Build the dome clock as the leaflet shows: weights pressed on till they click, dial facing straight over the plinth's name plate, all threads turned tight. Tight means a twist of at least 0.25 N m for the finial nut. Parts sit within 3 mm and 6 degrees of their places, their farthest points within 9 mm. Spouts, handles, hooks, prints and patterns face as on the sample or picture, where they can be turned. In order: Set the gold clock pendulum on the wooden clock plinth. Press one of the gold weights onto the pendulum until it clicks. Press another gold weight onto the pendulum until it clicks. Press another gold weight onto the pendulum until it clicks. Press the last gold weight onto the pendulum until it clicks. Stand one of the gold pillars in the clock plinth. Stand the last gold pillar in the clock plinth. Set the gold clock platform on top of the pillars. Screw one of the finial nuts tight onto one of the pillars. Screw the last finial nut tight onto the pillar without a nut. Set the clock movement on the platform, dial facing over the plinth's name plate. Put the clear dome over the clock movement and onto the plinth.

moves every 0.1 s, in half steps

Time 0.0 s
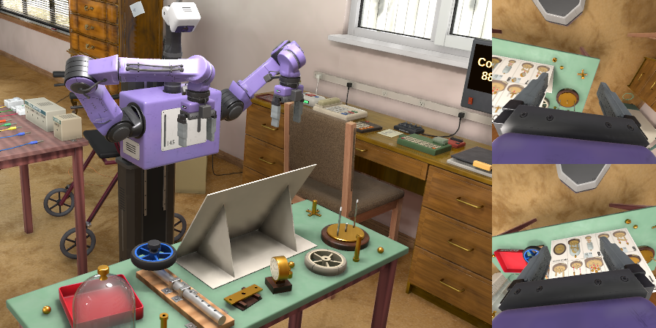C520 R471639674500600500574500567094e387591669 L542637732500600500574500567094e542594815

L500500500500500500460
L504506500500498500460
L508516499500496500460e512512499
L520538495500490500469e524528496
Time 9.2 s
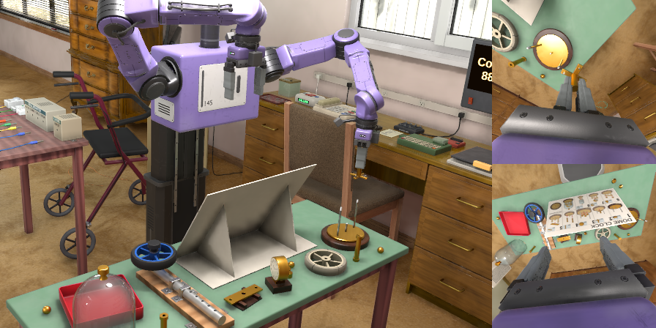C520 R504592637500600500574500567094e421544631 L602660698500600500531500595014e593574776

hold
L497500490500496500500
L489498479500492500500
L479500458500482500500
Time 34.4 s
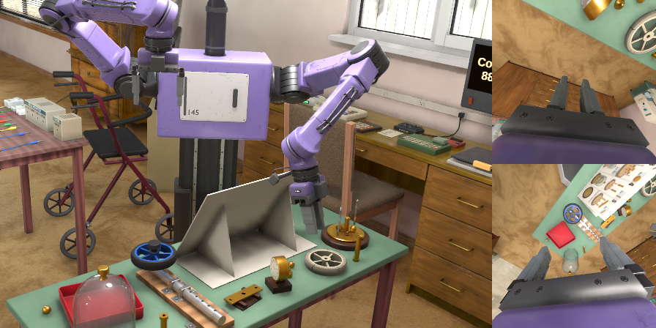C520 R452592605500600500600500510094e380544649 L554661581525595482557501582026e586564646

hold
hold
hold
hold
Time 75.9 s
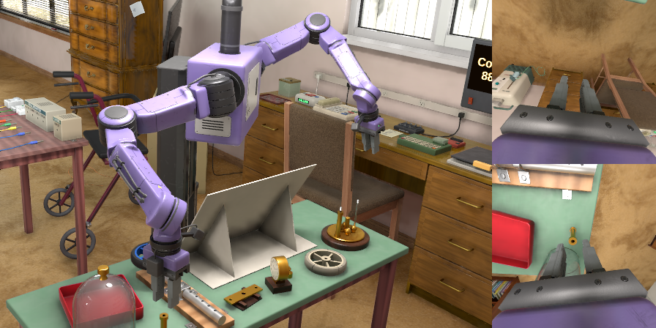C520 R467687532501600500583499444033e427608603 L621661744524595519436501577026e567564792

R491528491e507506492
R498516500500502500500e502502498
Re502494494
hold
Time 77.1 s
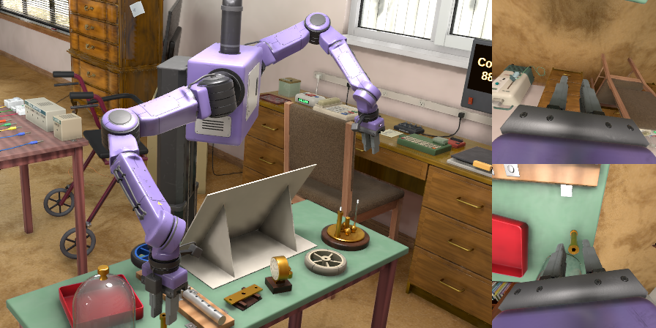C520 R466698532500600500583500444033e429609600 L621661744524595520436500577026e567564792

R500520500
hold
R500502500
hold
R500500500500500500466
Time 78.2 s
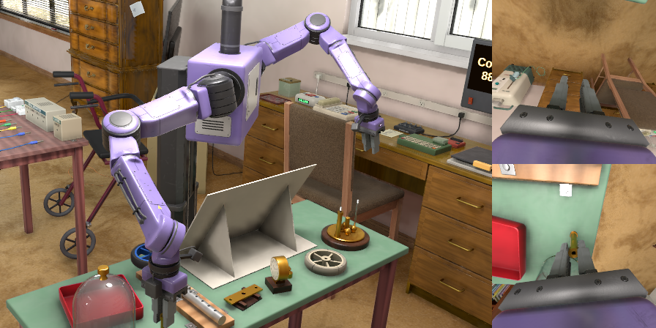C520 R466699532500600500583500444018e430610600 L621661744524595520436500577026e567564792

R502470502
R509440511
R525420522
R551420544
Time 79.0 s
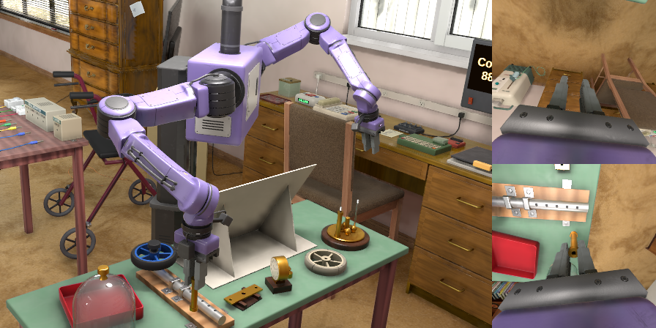C520 R484682547500600500583500444018e426602602 L621661744524595520436500577026e567564792

R606476587e513504483
R606476589e518508477
R608476587e526512468
R608478587
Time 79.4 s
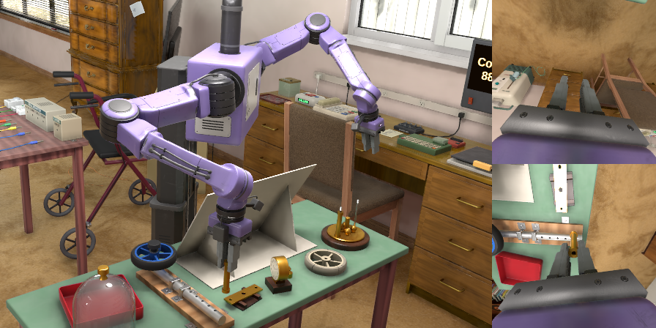C520 R503678562500600500583500444018e429602599 L621661745524595520436500577026e567564792

R608478587
R606476587
R606476587
R606476587
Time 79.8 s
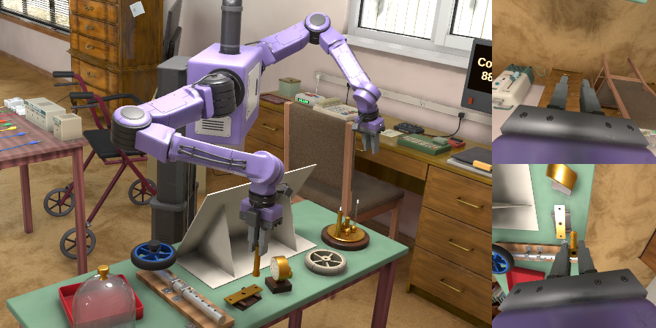C520 R521674577499600500583500444018e438604589 L621661744524595520436500577026e567564792

R606476589
R604476589
R602476593
R598476595
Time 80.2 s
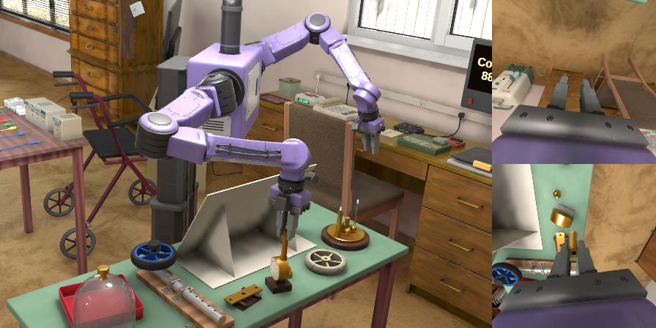C520 R539670592499600500583500444018e455603578 L621661744524595520436500577026e567564792

R593474600
R589474604
R585476608
R581476612
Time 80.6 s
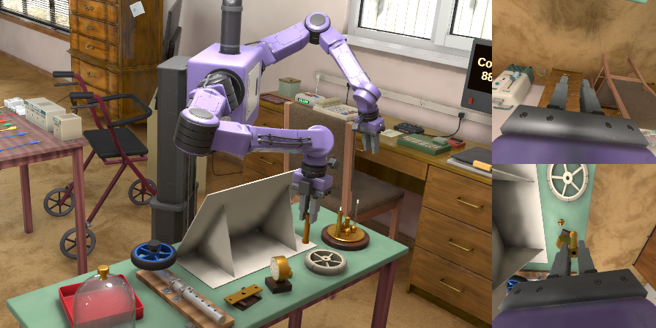C520 R554666610499600499583500444018e478597571 L621661744524595520436500577026e567564792

R576476615
R574474617
R574476619
R574476619
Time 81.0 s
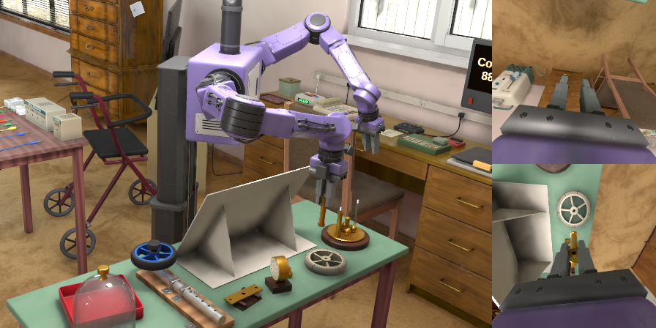C520 R566662629499600499583500444018e504588573 L621661744524595520436500577026e567564792

R574476621e633476555
R574476619
R574476621
R574476619
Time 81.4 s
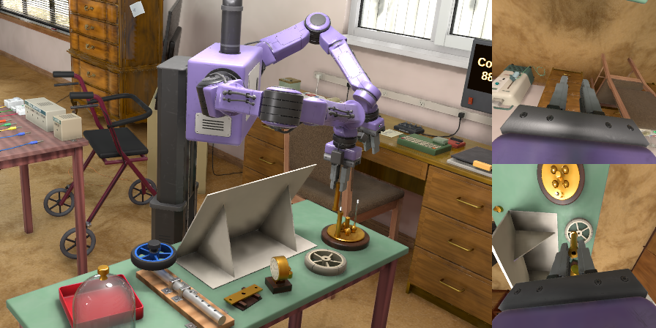C520 R578658649499600499583500444018e526584584 L621661744524595520436500577026e567564792

R574474619
R574474619
R574476621
R574478621
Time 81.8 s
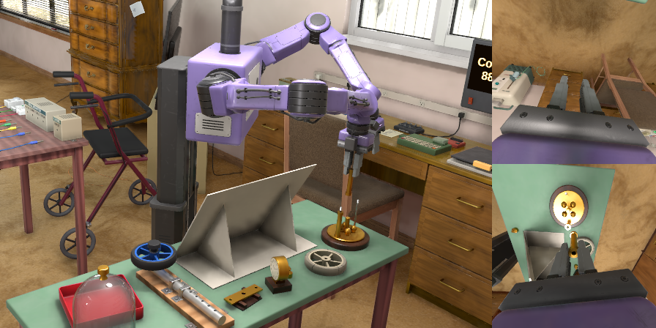C520 R591654669499600499583500444018e543582600 L621661745524595520436500577026e567564792

R572488617
R562518598
R547548575
R529560542
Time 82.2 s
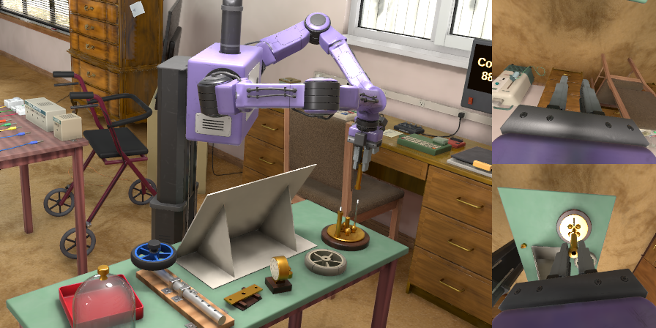C520 R600658686499600499583501444018e553584617 L621661745524595519436501577026e567564792

R515552519
R506532502
hold
hold
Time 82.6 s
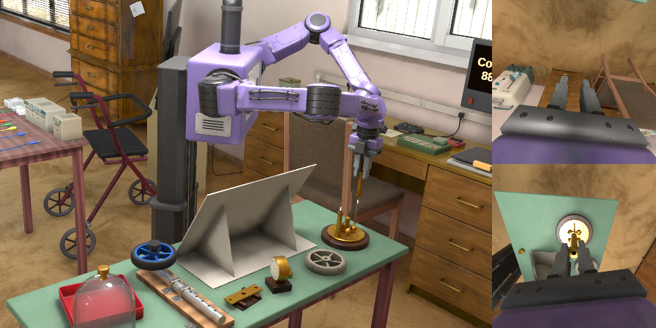C520 R601663687500600500583500444018e554588620 L621661744524595520436500577026e567564792

R502500500
hold
hold
R500508498
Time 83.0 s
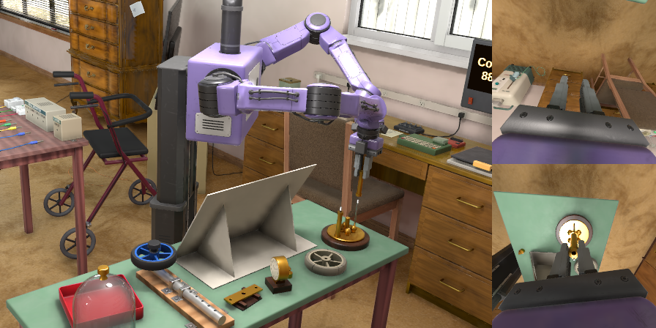C520 R602664687500600500583500444018e555588620 L621661745524595519436500577026e567564792

R500514498498500498500
R500520498
R502522500
R502530500
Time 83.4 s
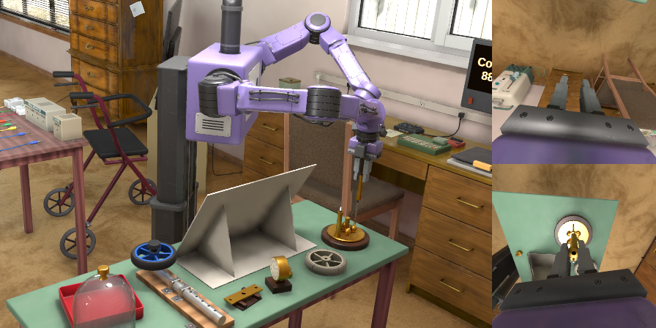C520 R602667687501600499583499444018e555589621 L621661745524595519436500577026e567564792

R500538500
R500556498
R500570500
R500582500
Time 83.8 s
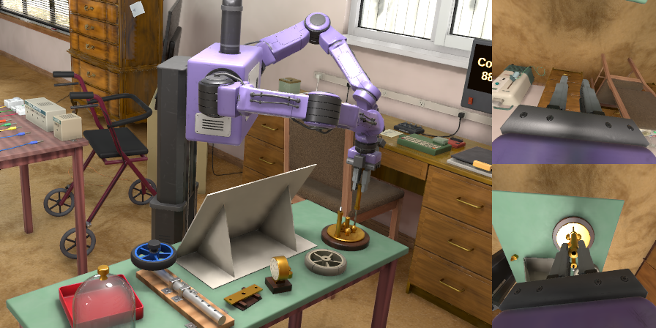C520 R602677687500600499583499444018e555594622 L621661745524595519436501577026e567564792

R500584500
R500574500
R500562500
R500546500
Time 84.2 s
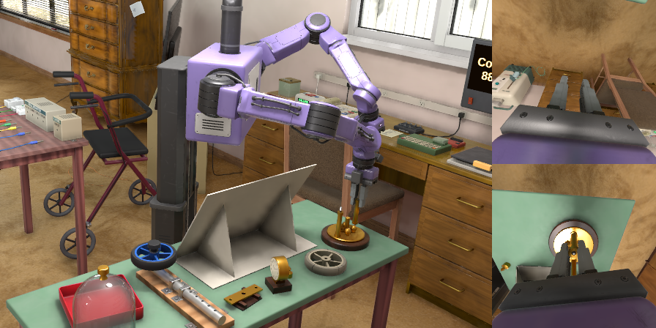C520 R602689687500600499583499444018e556601624 L621661745524595519436501577026e567564792

R500534500
L500500502
R500508500
hold
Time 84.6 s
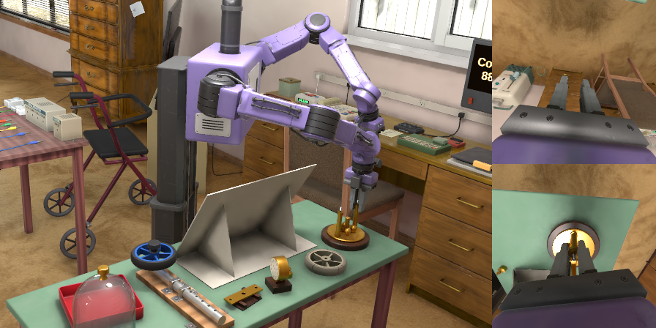C520 R602692687501600499583499444018e556604625 L621661745524595520436501577026e567564792

L500500500
hold
hold
R500502500500500500511 L500500498
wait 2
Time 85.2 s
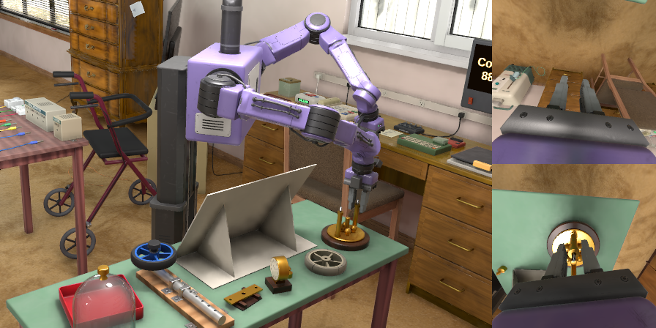C520 R602693687501600499583499444029e556604625 L621661745524595519436501577026e567564792

hold
R500492500
R500480500
R500454500500502500514
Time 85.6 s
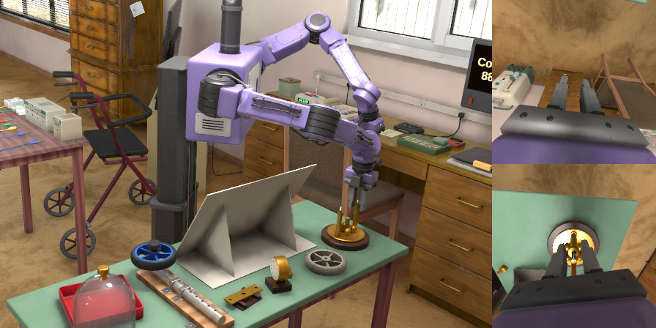C520 R602691687501600499583499444029e556603625 L621661744524595519436501577026e567564792

R498424498
R493396491
R481382479500504500500e485438451
R461394455500506500500e474440432
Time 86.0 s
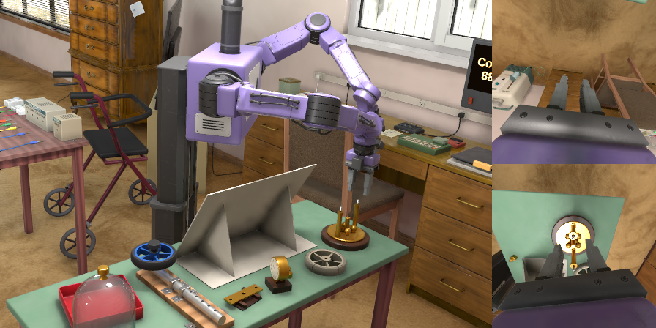C520 R600674685501600499582499443043e555595620 L621661745524595519436501577026e567564792

R439426430500506502500e460454411
R420464410500506502500
R411496400500506502500
R409516396500506502500
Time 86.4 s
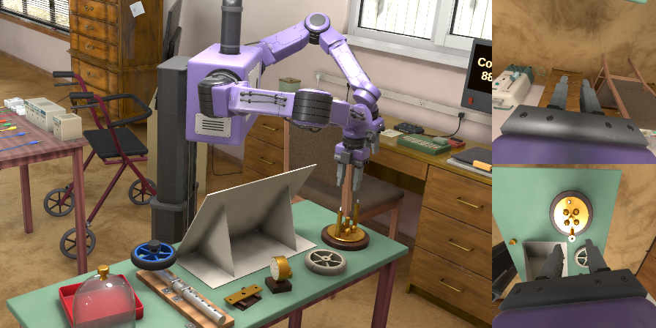C520 R587668670501600500580499440043e547588604 L621661744524595519436500577026e567564792

R407526396500506502500
R407530396500506502500
R407530398
R407530396500504502500
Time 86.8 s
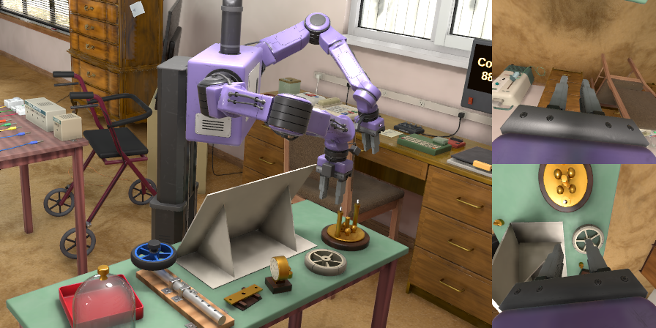C520 R572672652501600500578499437043e532589587 L621661744524595519436500577026e567564792

R407530396500504502500
R407530396500506500500
R407530396
R407530398498506502500
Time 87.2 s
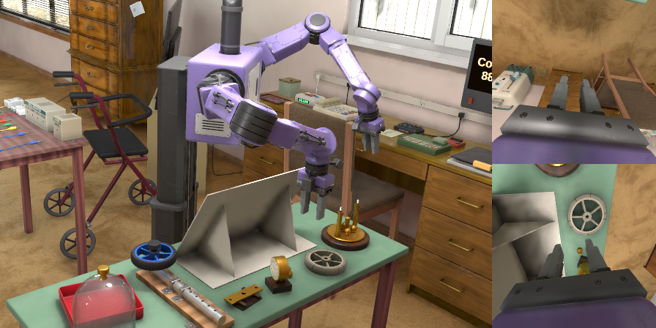C520 R557677635501600500576499435043e510591575 L621661744524595519436500577026e567564792

R407530398498506502500
R407530398
R405530397500504502500e311550503
R405530397500504502500e312546525
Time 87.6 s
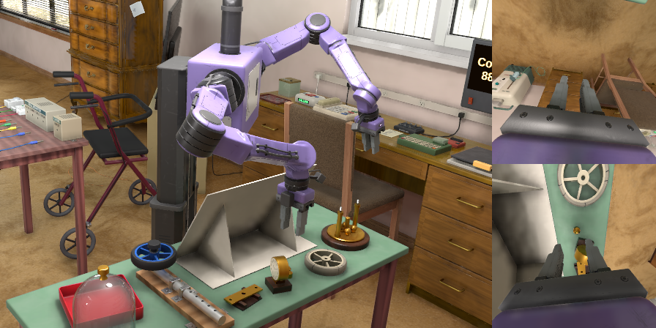C520 R542682617501600500574500433043e481598571 L621661744524595519436500577026e567564792

R405530397500506502500e321534544
R405530395498506502500e338518557
R405530393498506502500e359504565
R405534393
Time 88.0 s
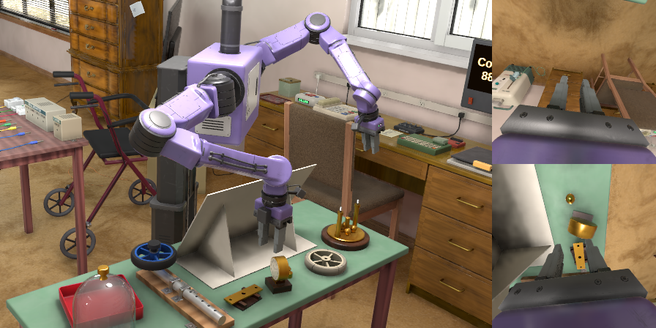C520 R526687600501600501572500431043e452602579 L621661744524595519436501577026e567564792

R407538396498504502500
R418552408498506500500
R437572430498506500500
R459580453
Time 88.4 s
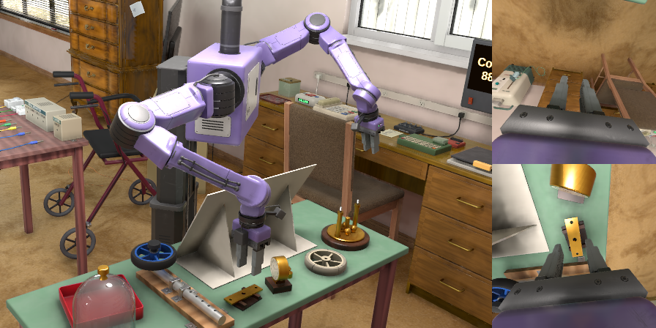C520 R513696586501600500570499428043e439601588 L620661744524595519436501577026e567564792

R480568477
R493546489500502500500
hold
R498508500
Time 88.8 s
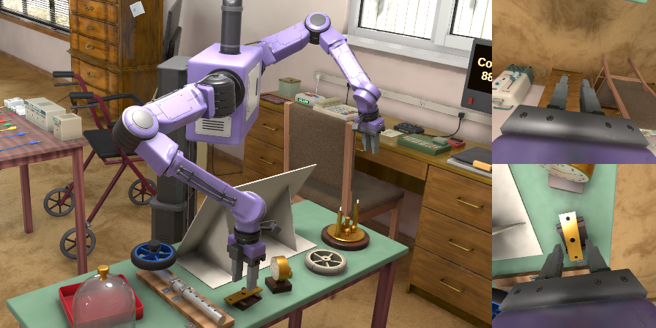C520 R512704583501600500569500428043e441603587 L621661744524595520436500577026e567564792

hold
hold
hold
R502508502500500502500
R502516504
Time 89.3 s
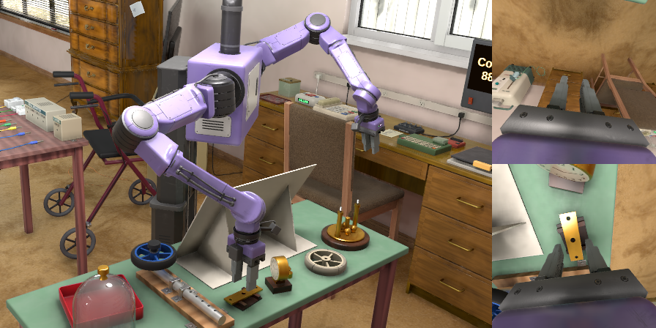C520 R511704584501600500569500428043e441603587 L621661744524595520436500577026e567564792

R502530504
R500540504
R500540502
R500532502
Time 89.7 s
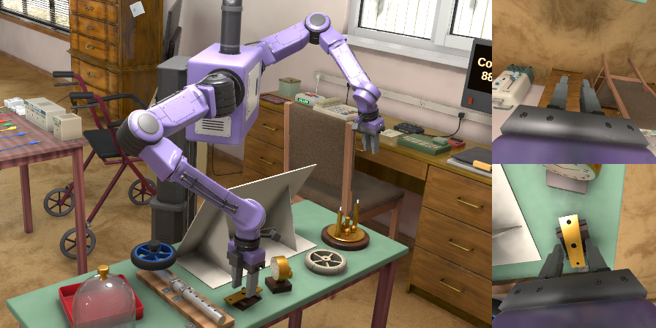C520 R512710584500600500569500428043e444605584 L621661744524595519436500577026e567564792

R500518500
hold
R500502500
hold
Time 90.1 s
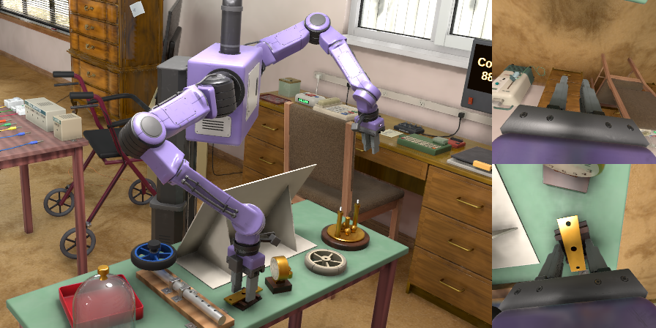C520 R512713584500600500569500428043e445606584 L621661744524595519436501577026e567564792

R500500500500500500460
R500500500500500500460
R500500500500500500469
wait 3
R500486500
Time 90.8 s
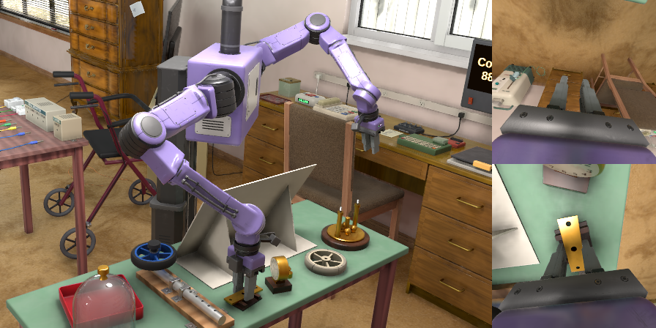C520 R512713584500600500569500428031e445606584 L621661744524595520436500577026e567564792

R500468500
R500436502
R502408504e460476527
R511386509e464472526
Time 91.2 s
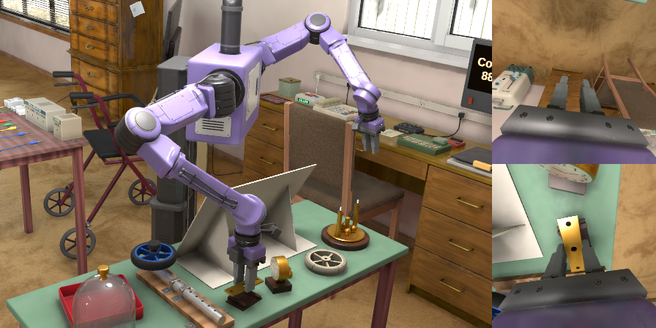C520 R512704584500600500569500428031e441603586 L621661744524595520436500577026e567564792

R525376518e479474517
R550384531498498502500e507484492
R573402547
R594430562
